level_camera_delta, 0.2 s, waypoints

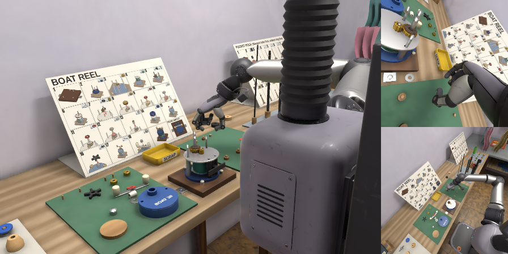R 38 353 903, 0 100 0, -100 0 9, 17, tips 14 18 91, 14 61 91, 5 36 63, -9 34 56. Base. Camera 429, -2 35 94, 100 5 0

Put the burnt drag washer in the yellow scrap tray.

R485458463500499500499t500500500i499500501m500500500r500500500 B500500500
